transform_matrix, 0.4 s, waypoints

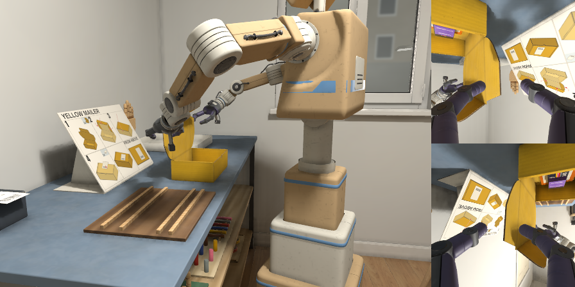R 565 -96 183, 18 89 -42, -98 20 1, 43, tips 0 -30 146, 0 30 147. L 447 299 184, 67 -61 -42, 66 75 -4, 48, tips 0 32 146, 0 -32 147. Base. Camera -267 1194 362, 49 -85 -18, -87 -50 -1
right matrix: -0.091 -0.980 0.177 0.565 -0.413 0.199 0.889 -0.096 -0.906 0.008 -0.422 0.183; gripper: 0.043; thumb: 0.000 -0.030 0.146; index: 0.000 0.030 0.147
left matrix: -0.340 0.659 0.671 0.447 0.254 0.751 -0.609 0.299 -0.905 -0.037 -0.423 0.184; gripper: 0.048; thumb: 0.000 0.032 0.146; index: 0.000 -0.032 0.147
base: 0.000 0.000 0.000

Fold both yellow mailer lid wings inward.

right matrix: -0.093 -0.979 0.184 0.575 -0.417 0.206 0.885 -0.089 -0.904 0.005 -0.427 0.183; thumb: 0.000 -0.029 0.145; index: 0.000 0.030 0.146
left matrix: -0.319 0.666 0.674 0.446 0.285 0.746 -0.602 0.300 -0.904 0.000 -0.428 0.183; thumb: 0.000 0.032 0.147; index: 0.000 -0.033 0.147
